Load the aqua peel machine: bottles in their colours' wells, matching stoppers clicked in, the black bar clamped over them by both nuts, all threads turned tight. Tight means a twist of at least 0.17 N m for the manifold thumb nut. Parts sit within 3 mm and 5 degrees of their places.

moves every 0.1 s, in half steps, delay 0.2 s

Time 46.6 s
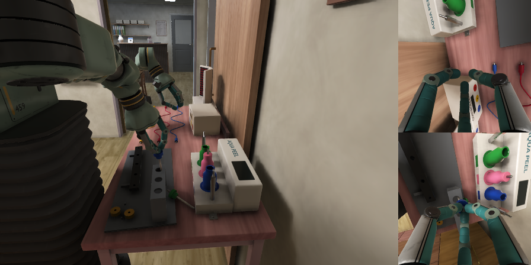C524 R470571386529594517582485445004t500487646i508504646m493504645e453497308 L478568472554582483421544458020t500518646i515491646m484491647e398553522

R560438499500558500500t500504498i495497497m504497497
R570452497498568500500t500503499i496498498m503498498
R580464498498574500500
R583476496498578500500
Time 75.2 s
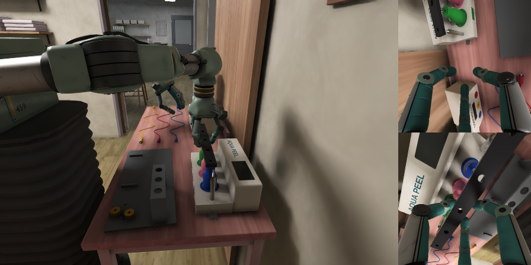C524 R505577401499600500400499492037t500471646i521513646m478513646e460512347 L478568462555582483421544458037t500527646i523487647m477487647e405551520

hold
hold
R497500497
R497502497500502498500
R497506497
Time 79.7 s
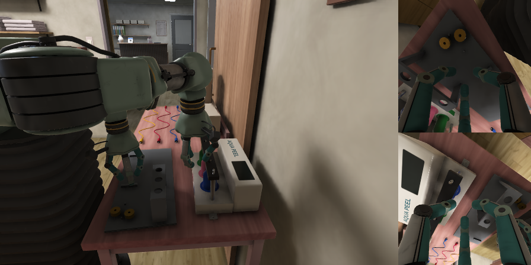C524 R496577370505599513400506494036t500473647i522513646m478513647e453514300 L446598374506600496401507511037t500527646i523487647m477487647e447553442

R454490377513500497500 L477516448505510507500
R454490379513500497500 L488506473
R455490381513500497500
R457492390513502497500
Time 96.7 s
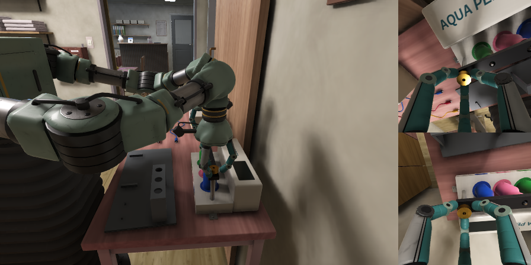C524 R510582370502600503532497595033t500476646i520513646m478513646e459530318 L506582433500600501527501404028t500522645i520488646m481489646e448544467

R498496500498350500500 L498494502500352498500i501499500
R498496500498350500500 L498496502500350498500t500502501i501499500m498499500e502474509
R500496500498348500500 L498496502500348498500t500502501i501499500m498499500
R498496500498348500500 L496496501498348500500t500502501
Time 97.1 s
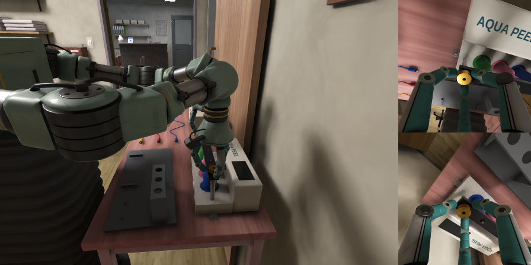C524 R510582370500600503452498588035t500475647i522512646m478513646e459525319 L506581433499600501588501452031t500523646i521488646m480488646e448538470

R498496500498348500500 L496494499498350500500
R498496500498350498500 L496496501498350500500t500501500
R498496500498350498500 L498496502500350498500i501500500
R498498500500350498500 L498496500500350500500
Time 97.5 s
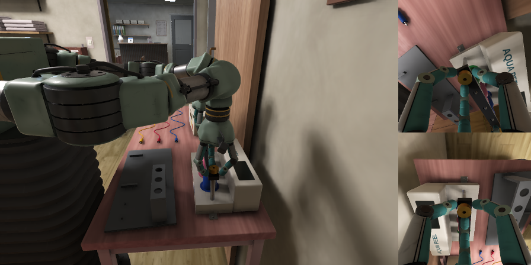C524 R510581370499600501403498523035t500474647i522512646m478513646e460520320 L506581433499600500595501532034t500525646i522487646m478487646e448534472

R498498500500350498500 L498496500500350500500
R498498500500350498500 L496496499500350500500
R498496498500350498500 L496496501500348500500
R498496500500350498500 L496496499502350500500
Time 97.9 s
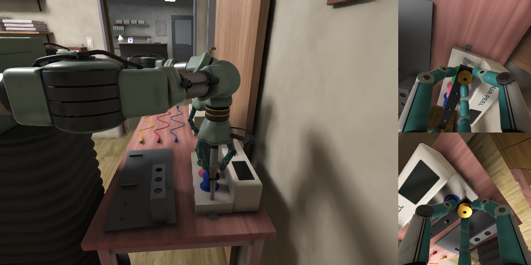C524 R511582370499600500417500444035t500474647i522512646m478513646e460517321 L506581433500600499541501591035t500526646i522487646m478487646e448529474

R496496499500350500500 L496496499500350500500
R496496499500348500500 L498496500500350500500
R496498499500348500500 L498496500500350500500
R498498500500348500500 L498496500500350500500
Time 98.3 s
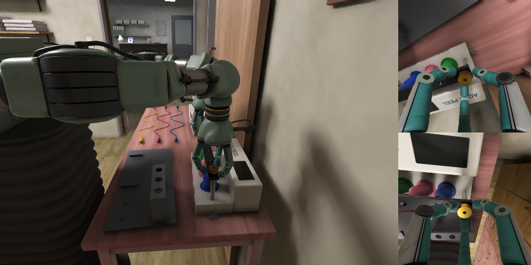C524 R511581369500600500485500401035t500474647i522512646m478513646e459514321 L506581433500600500460500592035t500526646i523487646m478487646e448523475

R498498500500350500500 L496496499500350500500
R498496500500350500500e502502511 L496496499500350500500
R496498499500350500500 L496496499500348500500
R496498499500350500500 L496496499500348500500
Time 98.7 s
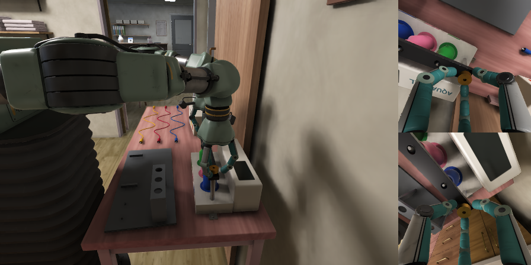C524 R511581369500600500563500422035t500474647i522512646m478513646e459512321 L506581433500600500405500533035t500526646i523487646m478487646e448518475

R496498499500358500500t500506500i496498500m503498500 L498496500500348500500
R496496499500380500500 L498496502500350500500
R496496499500410500500t500506500i496498500m503498500 L498498502500350500500
R498496500500446500500t500500499i496498500m503498500 L498496502500350500500
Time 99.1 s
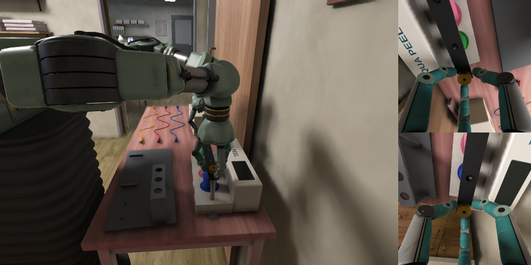C524 R511582369500600500599500489029t500478647i520511647m480512646e459511321 L506581433500600500412500452035t500526646i523487646m478487646e448512474

R498498500t500500499m503498500 L496498499500358500500t500496500i497502500m503502500
R498498500t500504498i497498498m502499499 L496496499500380500500
Rt500512496i490494494m509495495 L496498499500410500500t500496500i497502500
Rt500517494i484490491m515491492 L496496499500446500500t500496500i496502500m503502500
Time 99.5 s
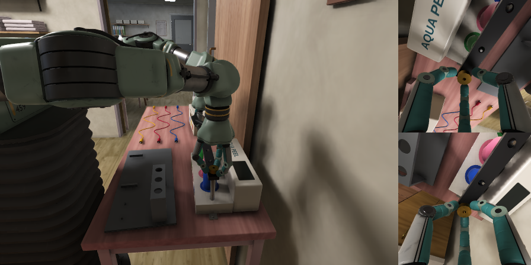C524 R511581370500600500599500513025t500479647i517510647m483510646e459510322 L506581433500600500472500404030t500523646i521488646m480488646e448507472

Rt500519491i480488488m518489489 Lt500496500m503502500
Ri480488488m518488489 Li501499500m503502500
Rt500517492i481488489 L498498502t500495498i493504497m506503497
Rm517489490 Lt500489495i484509492m513508493
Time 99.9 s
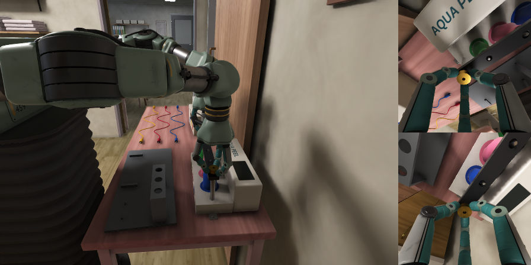C524 R511582369500600500599500513021t500481646i516510646m484510645e459511322 L506581433500600500496500400025t500519647i520489647m482490646e448506471

Rt500519491i478487487m519487488 L498498502500502500500t500486493i479511489m518510490
R498496500500518500500t500520490i478487486m520487487 L498496502500520500500i481510490
R498496500500542500500t500519490m519487488 L498496502500544500500m517508491
R498496500500580500500i479488487 L498496502500580500500
R498496500500612498500 L498496502500610500500
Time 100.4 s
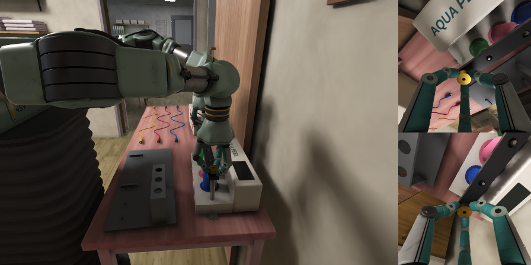C524 R511582369500600500600500506021t500481646i516510646m484510645e459511322 L506581433500600500487500401022t500518646i518490646m483492645e448506471

R498496500500636498500 L496496501500634500500
R498496500500646498500t500516492i482489489m516489490 L498496500500644498500
R498496500500648500500t500518491i480487488m518488489 L498496500500648500500t500486493i482511489m519506490
R498496500500648500500 L498496500500650500500
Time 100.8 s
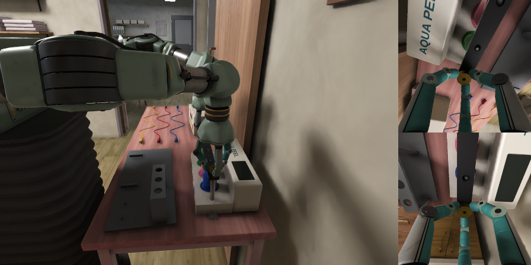C524 R511582369500600500582500443021t500481646i516510646m484509645e459512321 L506581433500600500430500429022t500518646i517490646m483492645e448511473

R498496500500650500500 L498496500500650500500t500485492i481512488m521507489
R498496500500650500500t500517492i482488489m517489490 L498496500500650500500t500483491i479514487m524508487
R498496500500650500500 L498496500500648500500t500481489i476515484m526509484
R496496499500650500500t500518491i481488488m518488489e503522505 L497496497500650500500
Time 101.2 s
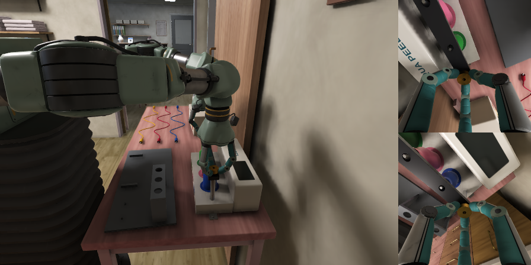C524 R511582369500600500515500401021t500481646i516510646m484510645e459513321 L506581433500600500400500503021t500518646i517490646m483492645e448517475

R496498499500650500500 L497496497498650500500m526510484
R496498499498650500500i482488489 L497496497498650500500t500480489i474516482m527510483
R498496500498650500500 L497496495500650500500i473517481m528510482
R498496500498650500500t500515493i484488491m516489491 L497496495500650500500
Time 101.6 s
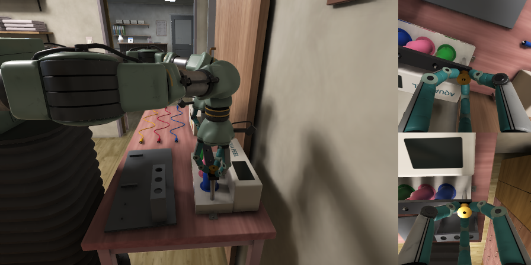C524 R511582369500600500438500422021t500482646i516510646m484510645e459516320 L506581434500600500434500575021t500517645i517490646m483492645e448523475

R498496500500650498500t500517492i482487489m518488489 L495496495500650500500
R496498499500648498500 L495496495500650500500
R496498499500648498500t500516492m517488489e503530505 L495496495500650500500
R496498499500650500500t500515493i482487489m516488490 L495496497500650500500
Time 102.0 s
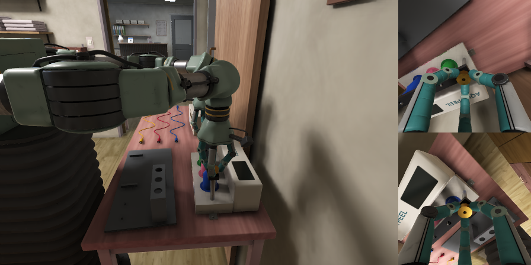C524 R511582369500600500400500493021t500482646i516510646m484510645e460518320 L506581434500600500510500599021t500517645i517491646m483492645e448528474

R496498499500650500500 L493496496500650500500
R498498500500650500500 L493496496500650500500
R498498500500650500500 L493496496500650500500
R498498500500650500500i483488490m515488491 L492496498500650500500i473515482
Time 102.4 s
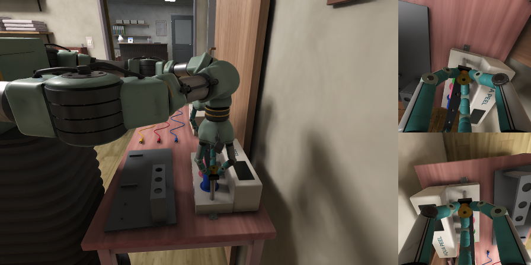C524 R511582369500600500426500568021t500482646i516510646m484510645e460522320 L506581433500600500580500560021t500517645i517491646m483492645e448533473

R496498499500650500500 L492496498500650500500
R496498499500650500500 L494496499500650500500m528509483
R498498500500648500500 L494496501500650500500
R498498500500650500500 L494496501500650500500
